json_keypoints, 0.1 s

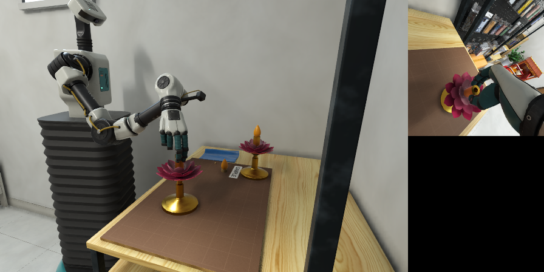R 525 -455 175, 0 0 -100, 33 -94 0, 24, tips 15 27 124, 24 65 125, 7 66 125, -10 42 56, -22 42 51. Base. Camera 645 -1087 407, -7 96 -26, 100 8 1
{"arm": {"points": [525.2, -455.5, 294.7, 517.7, -434.8, 174.7, 532.0, -475.9, 174.7], "thumb": [14.8, 27.3, 124.2], "index": [23.9, 65.4, 125.2], "middle": [6.7, 66.3, 125.5], "ring": [-9.9, 42.4, 56.1], "little": [-21.7, 41.6, 51.2]}, "base": [0.0, 0.0, 0.000]}

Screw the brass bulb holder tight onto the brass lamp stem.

{"arm": {"points": [524.1, -456.7, 294.8, 503.7, -437.5, 174.9, 543.5, -475.8, 174.8], "thumb": [14.8, 21.4, 124.3], "index": [24.0, 71.5, 125.4], "middle": [6.7, 72.3, 125.7], "ring": [-9.9, 39.4, 59.1], "little": [-21.7, 40.6, 55.2]}, "base": [-0.2, 0.1, 0.000]}
